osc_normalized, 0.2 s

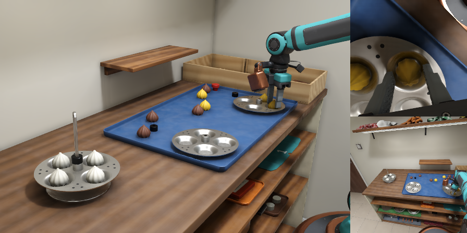R 482 -36 34, 0 0 -100, -90 44 0, 43. Camera -189 1239 492, 63 -69 -35, -73 -69 3

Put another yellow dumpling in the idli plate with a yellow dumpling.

[0.000, 0.000, 0.000, 0.000, 0.000, 0.000, 0.03]
